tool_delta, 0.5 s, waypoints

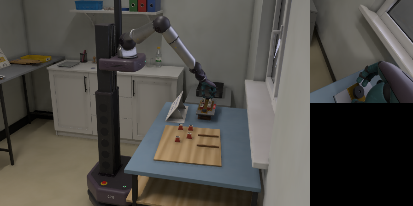R 357 670 1993, 0 100 0, 93 1 36, 35, tips 15 22 124, 24 72 126, 6 71 125, -10 40 66, -21 39 60. Base. Camera 750, 0 34 94, 100 -1 0

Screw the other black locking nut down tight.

R497499500499499395501t500500500i500499499m500500500r500500500l501500499 B500500500
